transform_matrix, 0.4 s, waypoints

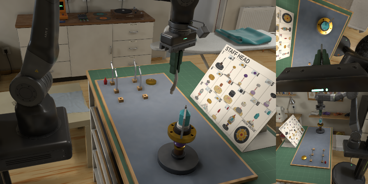R 503 -217 1186, 0 0 -100, -92 -40 0, 5. Base. Camera 146 -908 1539, 28 82 -50, 95 -30 4
matrix: 0.399 -0.917 -0.002 0.503 -0.917 -0.399 0.002 -0.217 -0.002 0.001 -1.000 1.186; gripper: 0.005
base: 0.000 0.000 0.000

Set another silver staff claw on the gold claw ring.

matrix: 0.485 -0.874 0.002 0.526 -0.874 -0.485 -0.003 -0.303 0.003 0.000 -1.000 1.218; gripper: 0.000
